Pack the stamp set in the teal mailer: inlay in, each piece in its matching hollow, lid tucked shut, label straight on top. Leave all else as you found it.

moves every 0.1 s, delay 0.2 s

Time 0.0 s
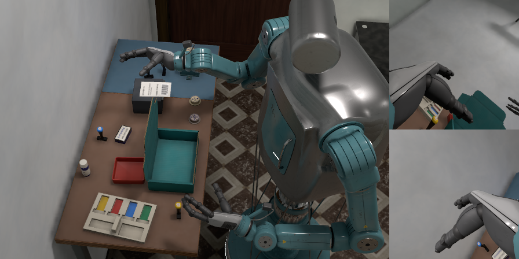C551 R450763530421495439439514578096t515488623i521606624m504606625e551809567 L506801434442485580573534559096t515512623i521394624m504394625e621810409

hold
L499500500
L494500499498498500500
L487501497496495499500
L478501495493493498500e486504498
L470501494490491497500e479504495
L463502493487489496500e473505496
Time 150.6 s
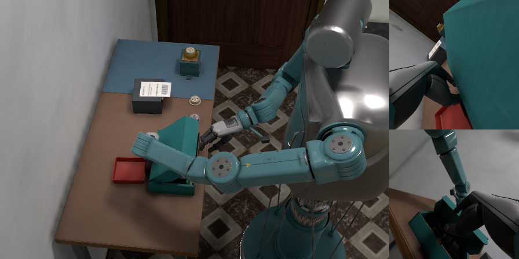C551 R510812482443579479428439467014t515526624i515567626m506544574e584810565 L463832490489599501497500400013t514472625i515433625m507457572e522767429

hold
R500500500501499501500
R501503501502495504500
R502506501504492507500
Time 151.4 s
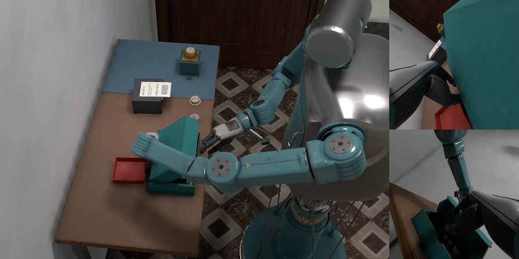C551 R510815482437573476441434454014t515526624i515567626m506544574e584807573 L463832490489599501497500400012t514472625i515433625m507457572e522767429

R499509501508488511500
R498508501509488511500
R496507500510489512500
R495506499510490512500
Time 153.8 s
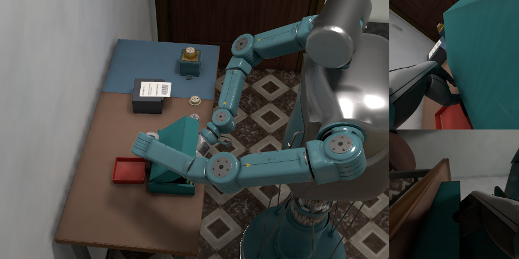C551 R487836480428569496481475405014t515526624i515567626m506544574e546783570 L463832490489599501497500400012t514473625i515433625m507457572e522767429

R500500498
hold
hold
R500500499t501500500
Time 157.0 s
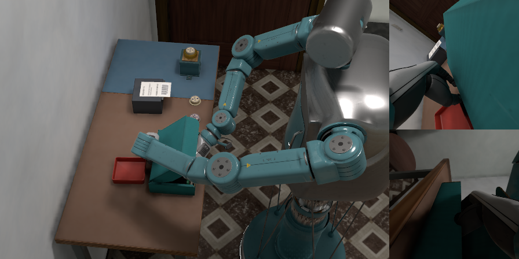C551 R487837479427569496481474405013t516528625i515567626m506544574e547784569 L463832490489599501497500400012t514473625i515433625m507457572e522767429

hold
R500501500
R500500499
R500497500t502494500
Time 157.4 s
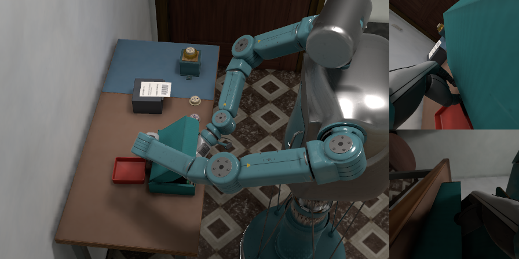C551 R487837479427569496481474405013t516527625i515567626m506544574e546784569 L463832490489599501497500400012t514473625i515433625m507457572e522767429

R500495501
R501495504499496504500t500496500
R503495506499492508500t499500500
R505494506498489511500t498504500
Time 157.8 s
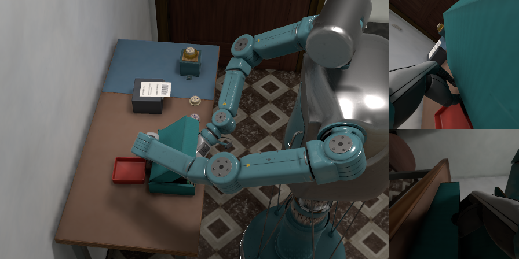C551 R487835479427568495482474405018t518522625i515567626m506544574e547783571 L463832490489599501497500400012t514473625i515433625m507457572e522767429

R506492504497488512500
R508490503497488512500
R511489502496490511500
R514490501494493508500
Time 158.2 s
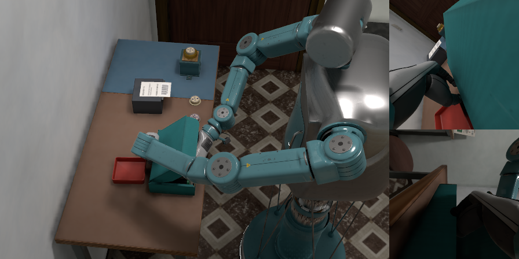C551 R488832481419556481501470405015t516525625i515567626m506544574e555788577 L463832490489599501497500400012t514473625i515433625m507457572e522767429

R516490500493496505500
R518490499492499501500
R520490499490502498500
R520490500488506494500e521510503
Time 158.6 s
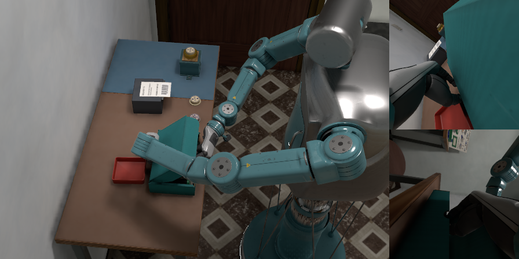C551 R495827481416545469513462408015t516526625i515567626m506544574e567797579 L463832490489599501497500400012t514473625i515433625m507457572e522767429

R519491502488508491500e515504506
R516492502489508489500e512503505
R514493502489509488500e512504502
R512494502489509488500
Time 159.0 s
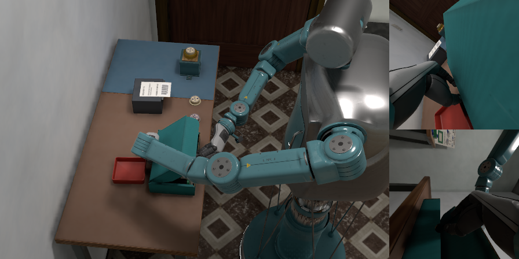C551 R503823482419549468501447415015t516526625i515567626m506544574e575800581 L463832490489599501497500400012t514473625i515433625m507457572e522767429

R510495502489509488500
R508494501489509489500
R507494500490509489500
R505494500490510488500
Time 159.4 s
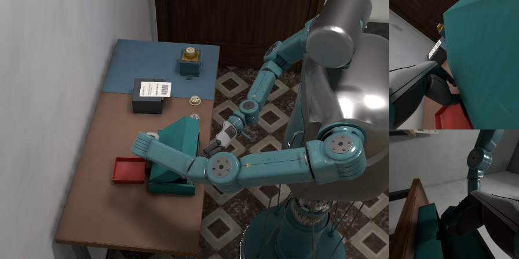C551 R508821483424558470479436426015t516526625i515567626m506544574e579802581 L463832490489599501497500400012t514473625i515433625m507457572e522767429

R503493500490511489500
R502492500491511489500
R501491499492511489500
R500491499493512489500
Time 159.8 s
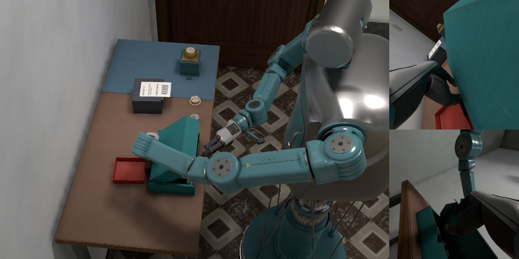C551 R510818483431567472458431441015t516526625i515567626m506544574e582804578 L463832490489599501497500400012t514473625i515433625m507457572e522767429

R499491499493513489500
R497490498493513489500e496507481
R497488499494513488500
R498481501493512488500
